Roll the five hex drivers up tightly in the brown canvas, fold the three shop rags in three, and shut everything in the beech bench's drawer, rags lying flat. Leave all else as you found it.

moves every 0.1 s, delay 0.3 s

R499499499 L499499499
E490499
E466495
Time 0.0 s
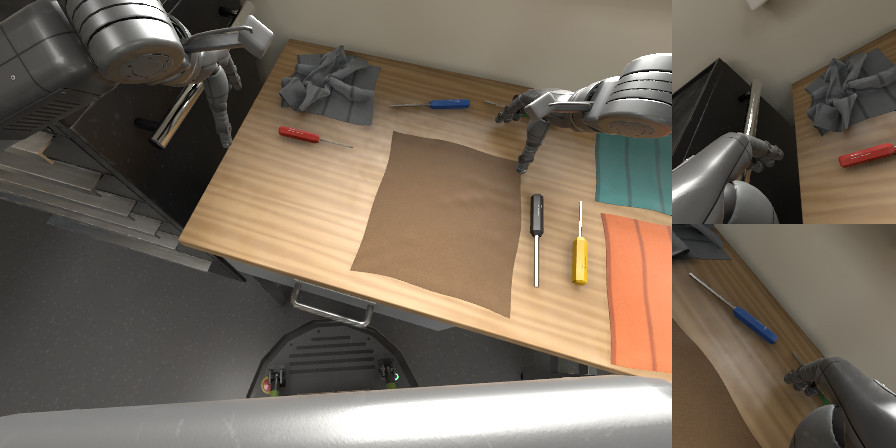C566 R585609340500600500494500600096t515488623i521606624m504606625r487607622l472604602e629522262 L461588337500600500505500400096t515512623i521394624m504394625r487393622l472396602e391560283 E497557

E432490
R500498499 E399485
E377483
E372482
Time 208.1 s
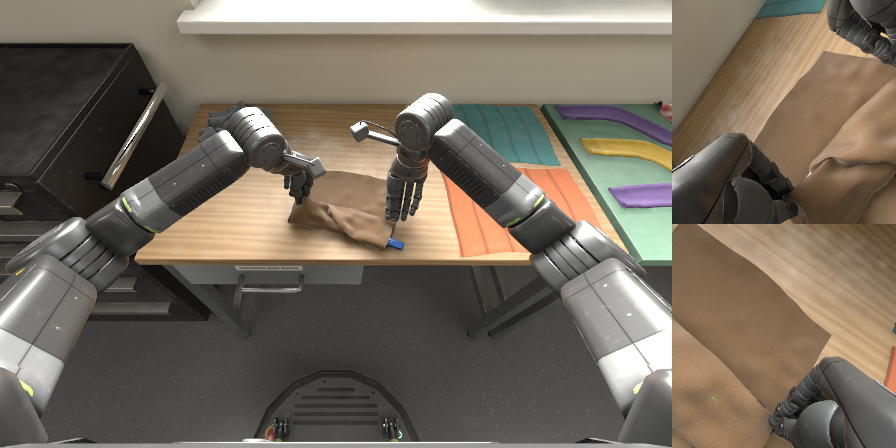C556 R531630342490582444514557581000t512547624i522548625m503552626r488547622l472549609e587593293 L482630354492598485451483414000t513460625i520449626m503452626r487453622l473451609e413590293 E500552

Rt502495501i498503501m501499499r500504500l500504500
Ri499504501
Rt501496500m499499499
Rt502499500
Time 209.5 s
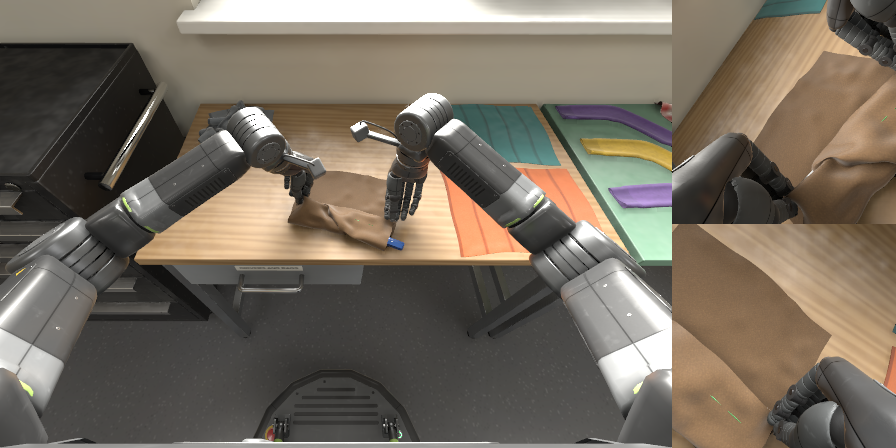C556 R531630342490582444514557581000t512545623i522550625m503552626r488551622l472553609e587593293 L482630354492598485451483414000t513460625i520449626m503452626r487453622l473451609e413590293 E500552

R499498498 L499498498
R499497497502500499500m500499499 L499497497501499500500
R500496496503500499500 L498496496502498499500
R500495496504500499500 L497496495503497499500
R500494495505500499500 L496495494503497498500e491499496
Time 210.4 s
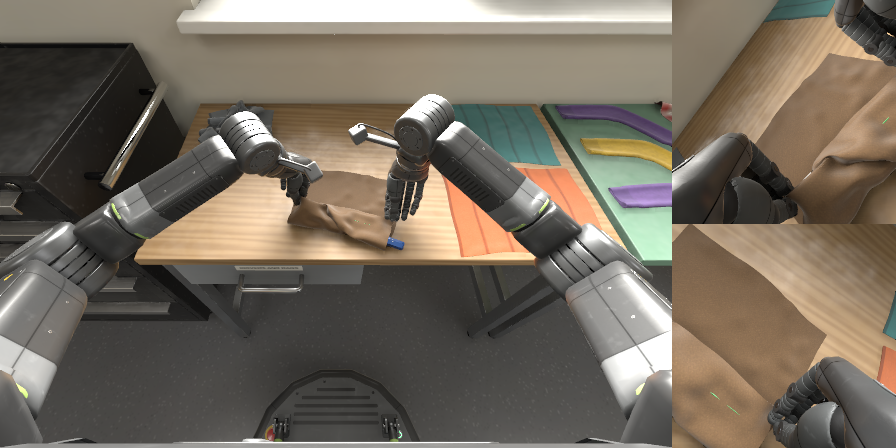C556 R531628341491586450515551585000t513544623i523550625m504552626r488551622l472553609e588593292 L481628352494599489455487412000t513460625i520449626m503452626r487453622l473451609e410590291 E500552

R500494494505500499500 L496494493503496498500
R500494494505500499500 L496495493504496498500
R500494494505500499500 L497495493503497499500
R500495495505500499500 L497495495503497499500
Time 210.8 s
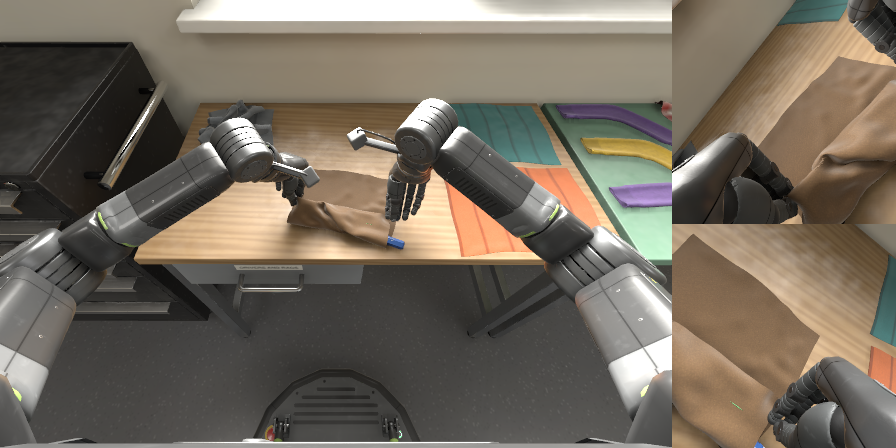C556 R531626339492591458516542589000t513544623i523550625m504552626r488551622l472553609e592593291 L479625349498600494460494408000t513460625i520449626m503452626r487453622l473451609e405591288 E500552

R499496496504500499500 L497495496503498499500
R499497497503500500500 L498497497502498499500
L499498497
hold
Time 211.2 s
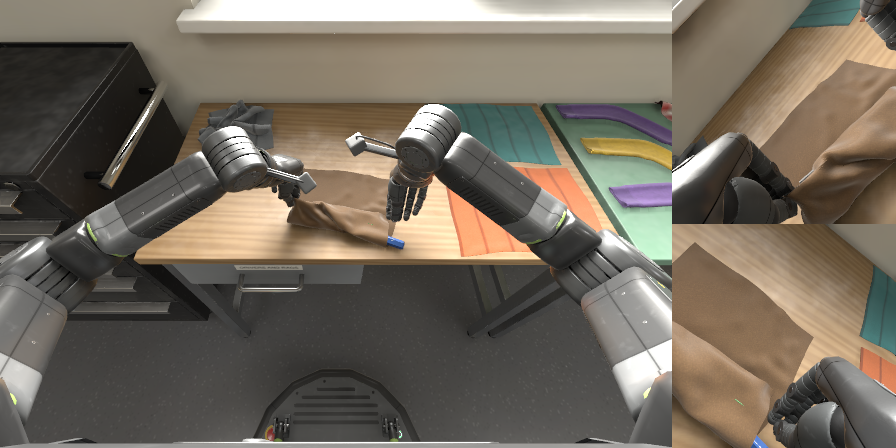C556 R531624337494593465517536592000t513544623i523550625m504552626r488551622l472553609e593593290 L478624347499600499464499407000t513459625i520448626m503452626r487453622l473451609e403592285 E500552

R500499499
hold
hold
hold
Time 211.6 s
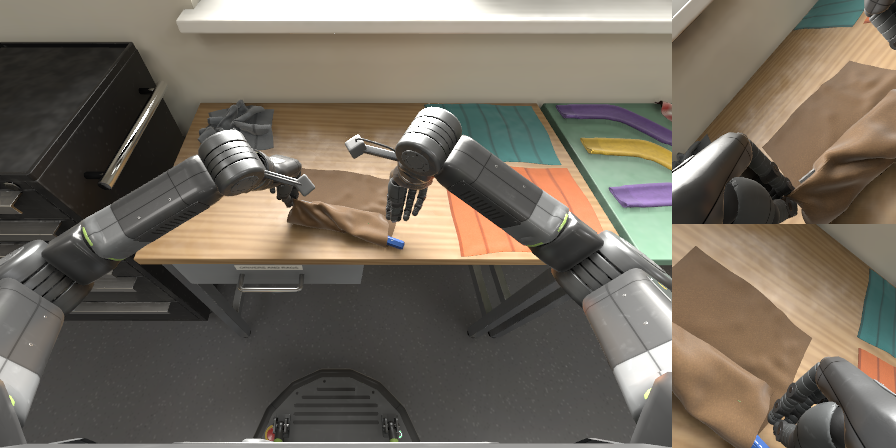C556 R531624337493594466517535592000t513544623i523550625m504552626r488551622l472553609e594593289 L478624347500600500465500406000t513459625i520448626m503452626r487453622l473451609e402592285 E500552

hold
hold
hold
hold
R501498500500499499500t501499500i500501501m500501500r500502500l500501500 L500498498
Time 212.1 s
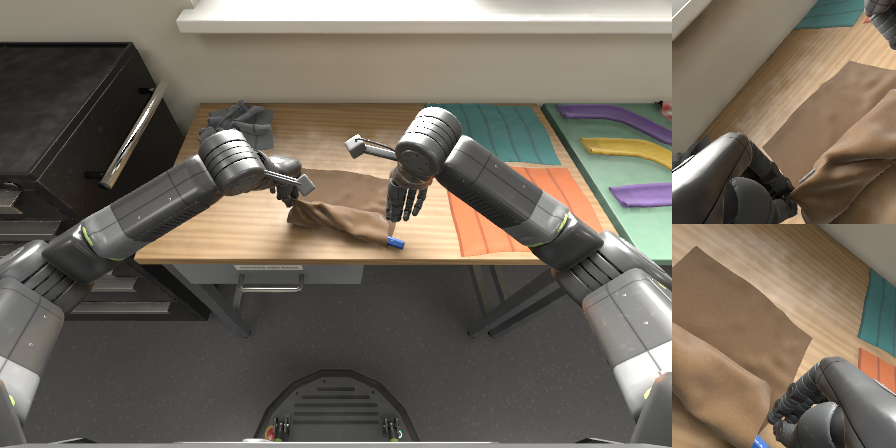C556 R531624337493594466517535592000t513544623i523550625m504552626r488551622l472553609e594593289 L478624347500600500465500406000t513459625i520448626m503452626r487453622l473451609e402592285 E500552

R502496501500498499500t501491501i501508501m499508500r499508500l499507501 L500498497501499500500
R502494502499496500500t500482501i502519502m499518502r499516500l499513501 L499497495502498500500
R503492504499494501500t500481501i501518500m500512500r500513500l500515500 L499497493502497499500
R504491506498492501500i499511499m501510499r501509500 L499496492502496499500
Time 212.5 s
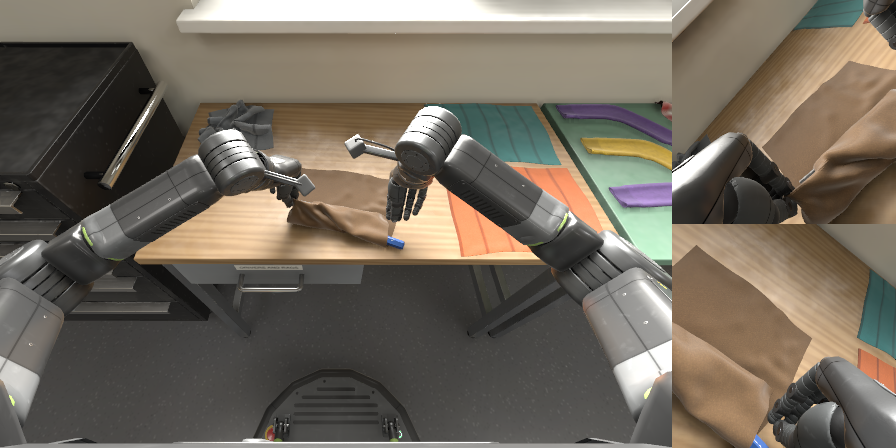C556 R531624337495594466516535592000t513544623i523552626m503553626r488552622l472554609e594593290 L478623347500600500465500406000t513459625i520448626m503452626r487453622l473451609e402592285 E500552

R505490507498491500500t501494500i498504499m501504499r500505500l501506499 L499496491502496499500
R506489507498490500500t501499500 L499496490502496500500
R505489507498490500500i499500500r500502500 L499496490503496500500
R505488507498490500500 L499496490503496499500
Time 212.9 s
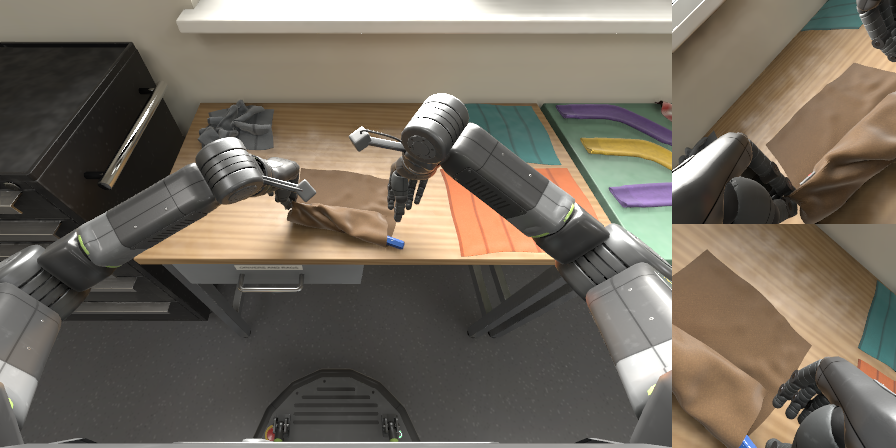C556 R532621339497593463507537593030t513524624i523570626m503568626r488567622l472570609e594591291 L477622344501600503470503405000t513459625i520448626m503452626r487453622l473451609e401593284 E500552

R504489506498491500500t501501501m500499500 L499496490503496499500
R504490506498492500500 L499497490503497499500
R504492505498493499500i499499499 L499498490503497500500
R503493503499495499500 L499500490503498500500
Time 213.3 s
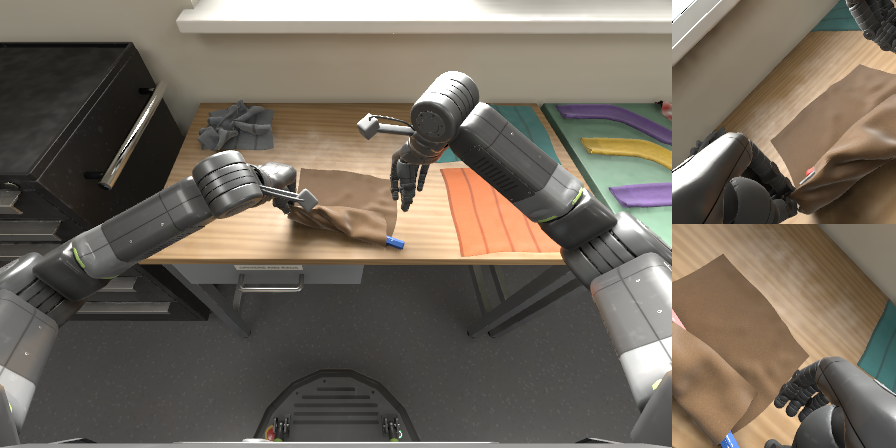C556 R535616343504592460492540591031t514524624i522570626m504570626r488570622l473572609e594586293 L477621340502600508476508403000t513459625i520448626m503452626r487453622l473451609e400595281 E500552

R502496502500497500500 L499501490504499499500
R500498500500498500500 L499501490504499499500
R500498499 L500501490504499499500
L500501490504499499500
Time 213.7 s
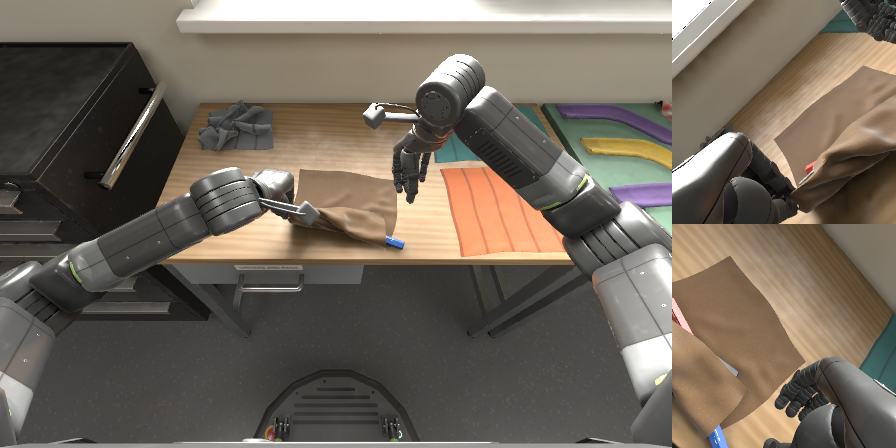C556 R536614345507591459485542590030t515525625i521569625m504569626r488570622l473572609e594584295 L476621336502599513479513403000t513459625i520448626m503452626r487453622l473451609e399596278 E500552

L500501490505499499500
L500502489505499499500e496502492
L500501489504499499500
L500501491504499500500
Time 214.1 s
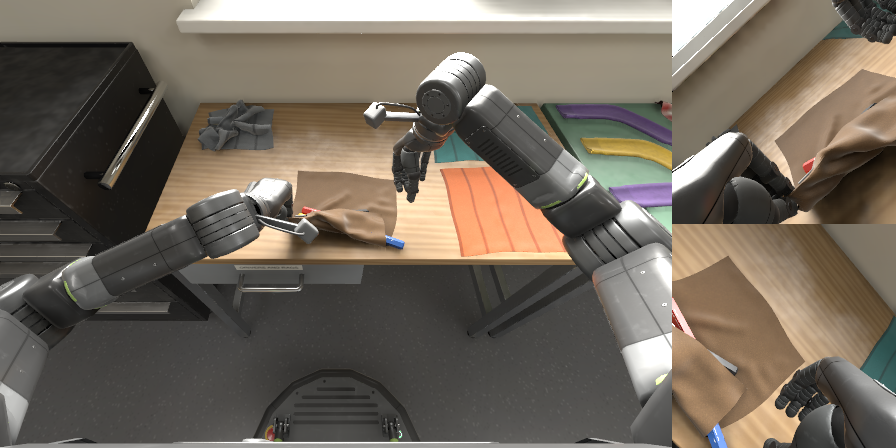C556 R537613345508591459485542589030t515525625i521569625m504569626r488570622l473572609e594584295 L476622333504598519481519404000t513459625i520448626m503452626r487453622l473451609e397599274 E500552

L500501492503499500500
L500501494502500500500
hold
L500499498501500500500
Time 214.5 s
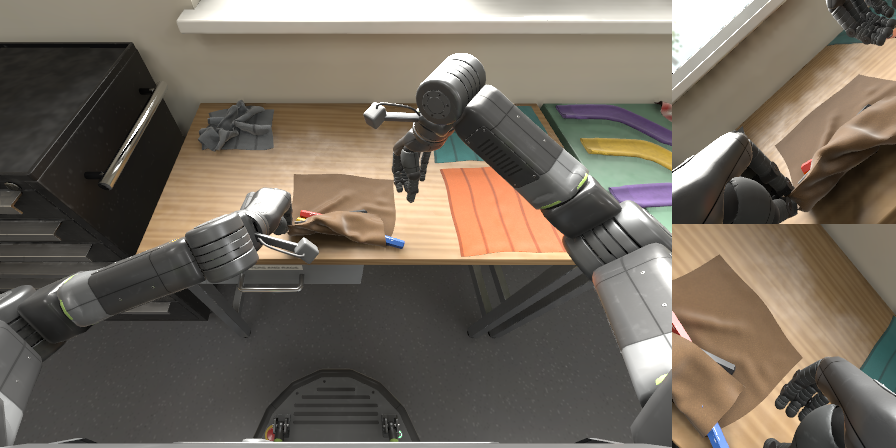C556 R537613345508591459485542589030t515525625i521569625m504569626r488570622l473572609e594584295 L477623330504597524482525405000t513459625i520448626m503452626r487453622l473451609e396599272 E500552

hold
hold
hold
R497500499
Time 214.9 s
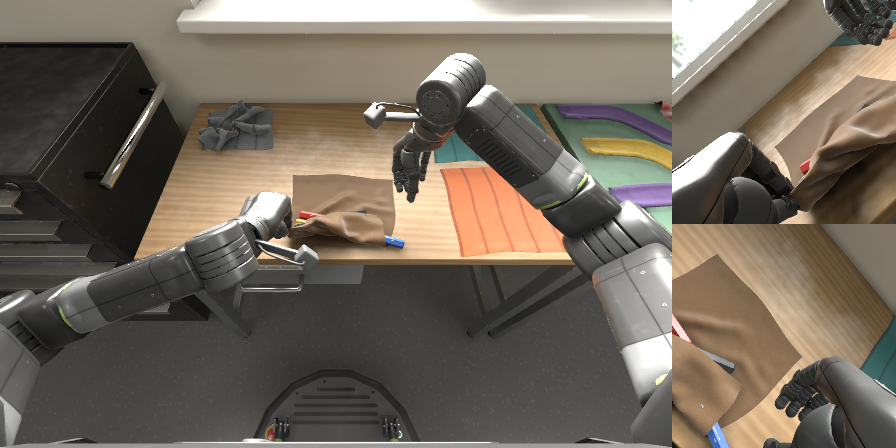C556 R537613345508591459485542589030t515525625i521569625m504569626r488570622l473572609e594584295 L476623329504597526482526405000t513459625i520448626m503452626r487453622l473451609e396600271 E500552

R494502499500499500500
R489505499500498500500
R484506498500498501500
R479508498500498501500
R476510497500497500500
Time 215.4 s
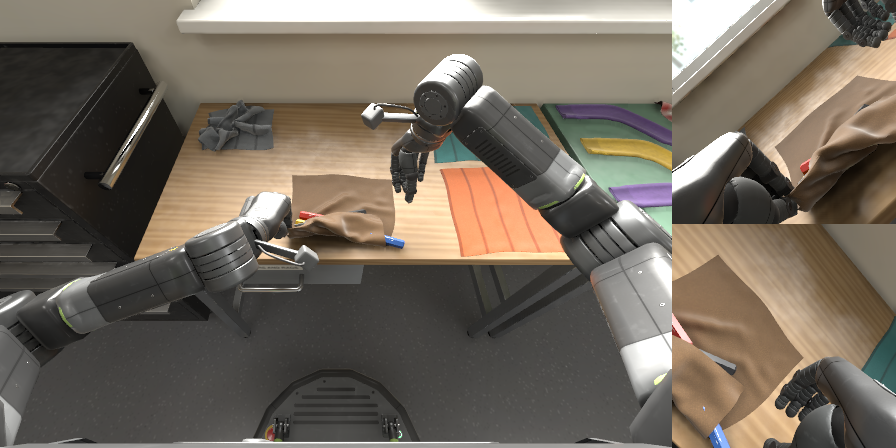C556 R535614345508591459484542589030t515525625i521569625m504569626r488570622l473572609e592584296 L476623329504597526482526405000t513459625i520448626m503452626r487453622l473451609e395600271 E500552

R475511497500496500500
R477510498500497500500
R482510498500498500500
R487509498500498501500
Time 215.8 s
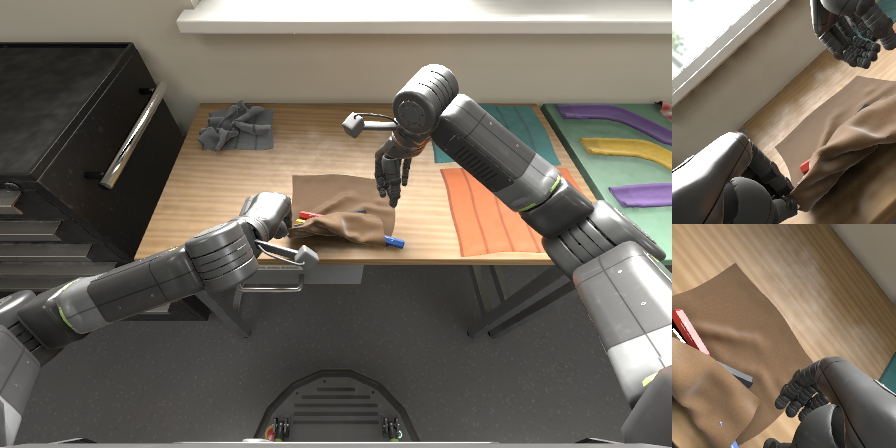C556 R526618344510590459480543588030t515525625i521569625m504569626r488570622l473572609e586587298 L476623329504597526483526405000t513459625i520448626m503452626r487453622l473451609e396600271 E500552

R493508499501499501500
R497508499
R499507499
R500506499
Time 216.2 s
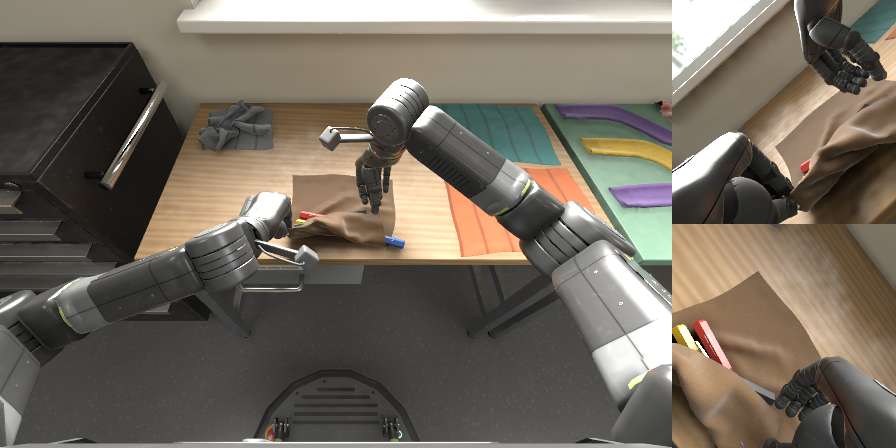C556 R519623344510590459477543587030t515525625i521569625m504569626r488570622l473572609e582589298 L477623329504597526483526405000t513459625i520448626m503452626r487453622l473451609e396600271 E500552

R500504499
hold
R501500499
hold
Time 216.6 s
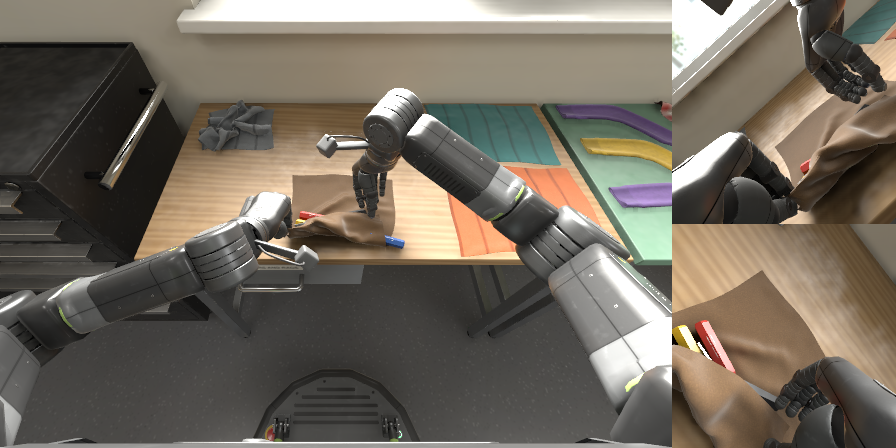C556 R518626344510591459477542588030t515525625i521569625m504569626r488570622l473572609e582590297 L477623329504597526482526405000t513459625i520448626m503452626r487453622l473451609e396600271 E500552

hold
hold
R500499499
hold
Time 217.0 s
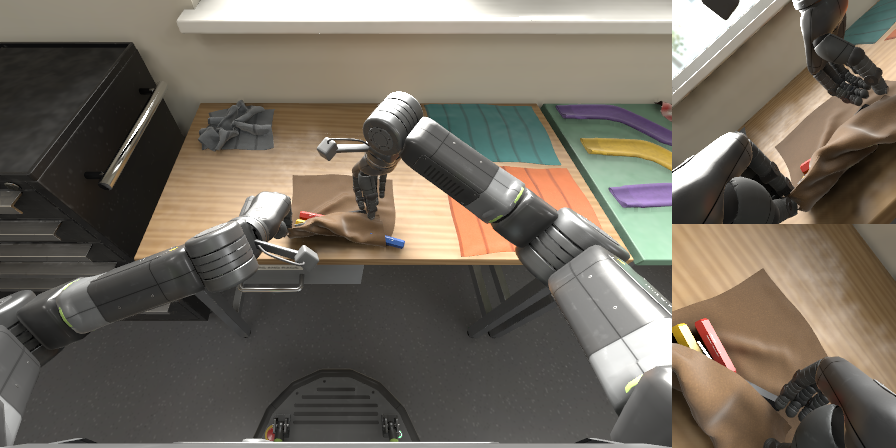C556 R518627344510591459477542588030t515525625i521569625m504569626r488570622l473572609e582590297 L476623329504597526483526405000t513459625i520448626m503452626r487453622l473451609e396600271 E500552

R500500499
R500501499
R500501499
R501501499
R501501499
R501502499
hold
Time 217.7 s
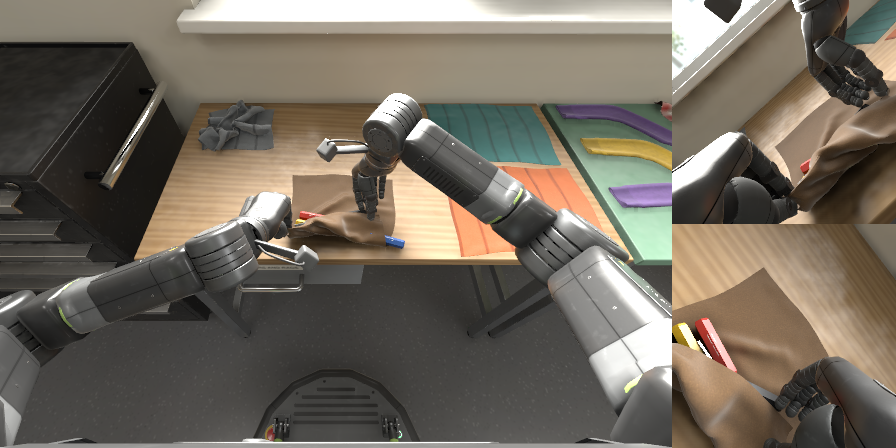C556 R518627344510591459477542588030t515525625i521569625m504569626r488570622l473572609e582591297 L476623329504597526483526405000t513459625i520448626m503452626r487453622l473451609e396600271 E500552

R500501499
R500502499i500501501
R500502499
R501502499i500503501
